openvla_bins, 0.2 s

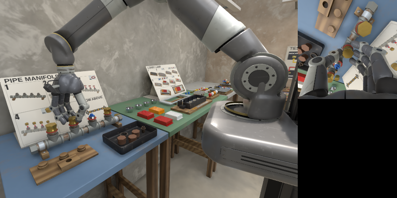R -308 72 623, 1 96 27, -97 -6 25, 29, tips 0 -26 175, 30 19 177, 0 26 179, -30 18 177. Base. Camera 1199, -1 -96 -27

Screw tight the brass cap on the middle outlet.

128 128 128 128 207 150 23 128 125 129 128 129 128 128 130 128 128 130 128 128 128 128
